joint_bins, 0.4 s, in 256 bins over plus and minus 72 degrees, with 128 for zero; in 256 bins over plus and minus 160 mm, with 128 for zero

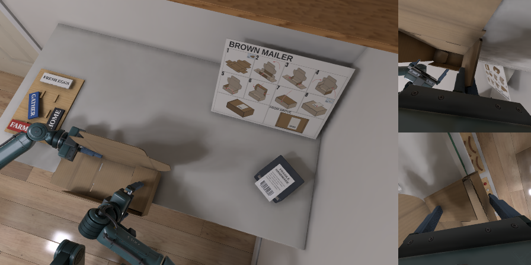R joints 78 38 -73 118 58 -100 173, 477 -139 866, 45 -8 -89, -87 16 -46, 110. L joints 63 31 -62 68 130 -59 107, 580 41 859, 6 -94 -33, 100 7 -2, 3. Torso joints 260. Base. Camera 451 -385 1792, 33 12 -93, 36 -93 0

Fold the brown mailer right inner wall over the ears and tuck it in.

119 133 132 127 130 135 109 254 128 128 128 128 128 128 128 0 128 128 128 128
